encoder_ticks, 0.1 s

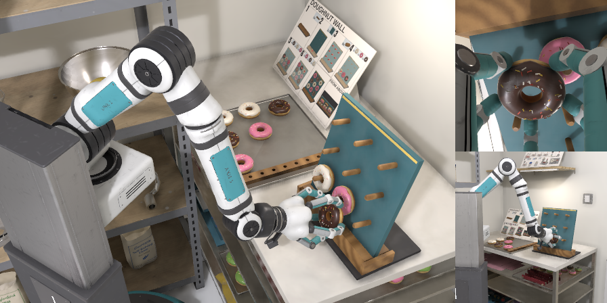R joints 83 38 125 -58 -57 -10, 302 -528 143, 77 -50 -39, 53 18 83, 73, tips 0 -44 147, 41 -13 147, 26 36 147, -26 36 146, -41 -13 147. Torso joints 734. Base. Camera -563 -835 1146, 62 43 -66, 54 -84 -3
2995,2479,3468,1388,1401,1930,73,0,-44,147,41,-13,147,26,36,147,-26,36,146,-41,-13,147,734,0,0,2048

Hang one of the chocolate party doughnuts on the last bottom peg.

3038,2558,3392,1358,1308,1922,58,0,-42,146,38,-12,146,24,34,146,-25,34,146,-38,-12,147,734,0,0,2048
